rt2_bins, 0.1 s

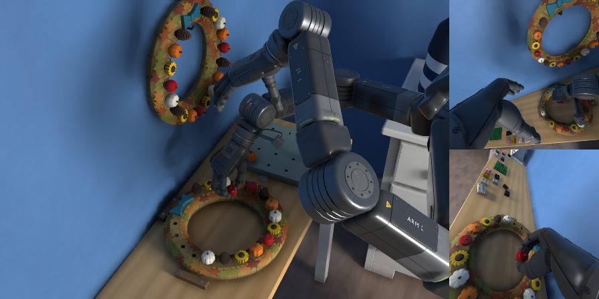R 570 -84 143, -1 0 -100, 64 77 -1, 21, tips 15 30 124, 25 66 125, 6 67 125, -10 43 56, -22 41 51. L 501 -13 481, 0 0 -100, -100 0 0, 96, tips 15 12 123, 21 -106 124, 4 -106 125, -13 -107 122, -28 -104 102. Base. Camera 315 853 1139, 21 -72 -66, -97 -23 -5

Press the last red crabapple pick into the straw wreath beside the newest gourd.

0 136 145 130 128 128 128 237 128 128 128 128 128 128 128 128 128 128 128 128 128 128 128 128 128 128 128 128 128 0 128 128 128 128 128 128 128 128 128 128 128 128 128 128 128 128 128 128
